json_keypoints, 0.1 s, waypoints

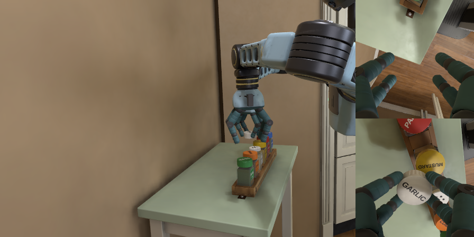R 394 -134 148, -1 -1 -100, -91 41 0, 29, tips 19 -23 130, 19 22 130, -19 23 130, -19 -23 130. L 353 209 216, 0 0 -100, -96 -28 0, 55, tips 19 36 131, 19 -36 131, -19 -36 131, -19 36 131. Base. Camera 242 1046 420, 35 -92 -17, -94 -34 -7
{"right": {"points": [394.5, -133.6, 267.8, 416.0, -144.5, 147.7, 371.6, -124.5, 147.8], "thumb": [19.0, -22.8, 130.0], "index": [18.6, 22.2, 130.3], "middle": [-18.6, 22.5, 130.4], "ring": [-18.6, -23.3, 130.3]}, "left": {"points": [352.7, 209.1, 336.5, 316.9, 198.9, 216.4, 389.1, 219.7, 216.6], "thumb": [19.0, 35.7, 131.1], "index": [18.6, -35.7, 130.9], "middle": [-18.6, -36.1, 130.8], "ring": [-18.6, 35.7, 131.0]}, "base": [0.0, 0.0, 0.000]}

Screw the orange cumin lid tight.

{"right": {"points": [383.3, -104.1, 267.4, 399.1, -98.6, 147.3, 366.5, -110.1, 147.5], "thumb": [18.4, -8.7, 125.7], "index": [18.6, 1.1, 122.3], "middle": [-18.6, -0.1, 121.8], "ring": [-18.6, -1.5, 122.0]}, "left": {"points": [352.6, 208.3, 335.7, 316.2, 198.1, 215.6, 389.5, 218.7, 215.8], "thumb": [19.0, 36.0, 131.1], "index": [18.6, -35.8, 131.0], "middle": [-18.6, -36.2, 130.8], "ring": [-18.6, 35.8, 131.0]}, "base": [-0.1, -0.7, -0.001]}
